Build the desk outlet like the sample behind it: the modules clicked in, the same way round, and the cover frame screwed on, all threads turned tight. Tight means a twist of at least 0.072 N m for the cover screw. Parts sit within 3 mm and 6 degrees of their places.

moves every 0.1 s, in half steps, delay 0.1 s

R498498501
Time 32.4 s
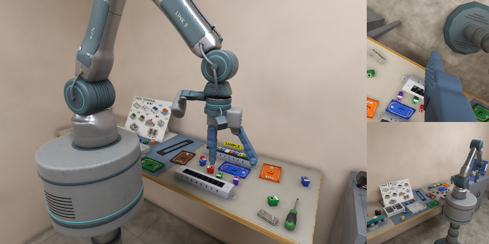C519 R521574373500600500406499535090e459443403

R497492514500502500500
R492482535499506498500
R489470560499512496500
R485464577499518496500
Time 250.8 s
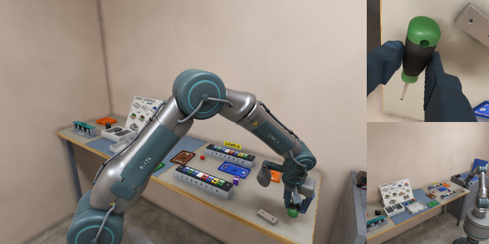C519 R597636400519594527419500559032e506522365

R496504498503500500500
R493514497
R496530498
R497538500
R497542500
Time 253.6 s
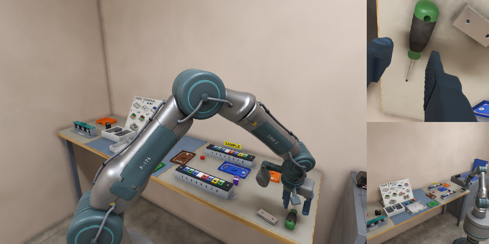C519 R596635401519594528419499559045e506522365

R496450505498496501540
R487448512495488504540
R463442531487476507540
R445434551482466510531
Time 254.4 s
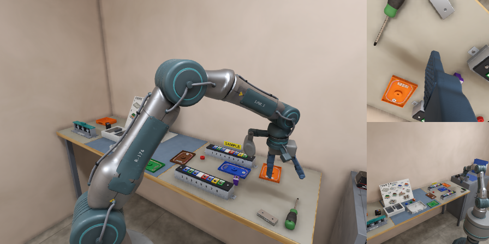C519 R579611418503599510402500521090e495516374

R444454553482470504500
R459468538490482503500
R478482518496492502500
hold
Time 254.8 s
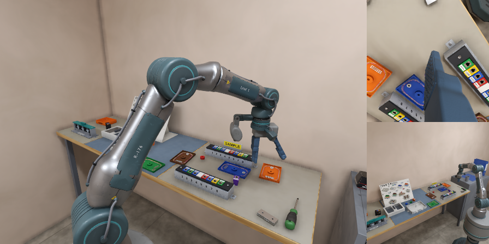C519 R571604427500600501400500506090e491516379

hold
hold
hold
hold
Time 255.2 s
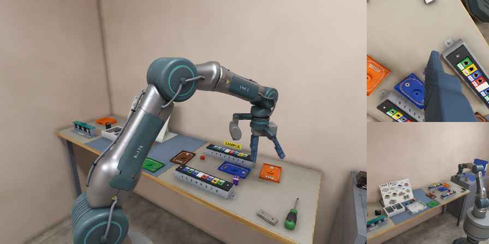C519 R571604427500600501400499506090e491516379

hold
hold
hold
hold
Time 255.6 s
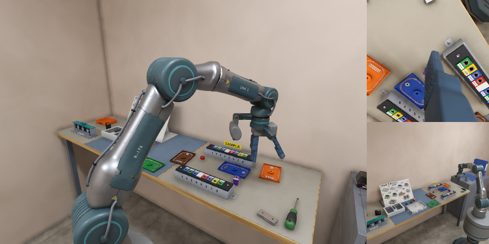C519 R571604427500600501400499506090e491516379

hold
hold
hold
hold
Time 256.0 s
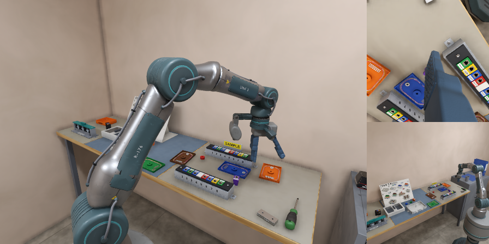C519 R571604427500600501400499506090e491516379

done
